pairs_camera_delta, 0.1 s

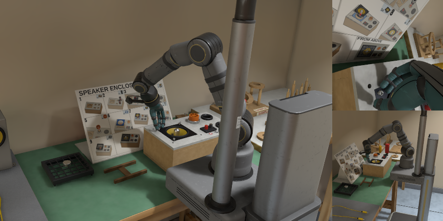R -30 65 1381, 11 98 13, 44 -17 88, 19, tips 13 23 105, 20 54 104, 6 55 106. Base. Camera 729, 5 -92 -38

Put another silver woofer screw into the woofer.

position x=+4 y=-22 z=-3 rotation rx=+4.0 ry=-0.7 rz=+2.3 grip=+7 thumb thumb_x=+0 thumb_y=+0 thumb_z=+0 index index_x=+3 index_y=+14 index_z=+3 middle middle_x=+0 middle_y=+0 middle_z=+0
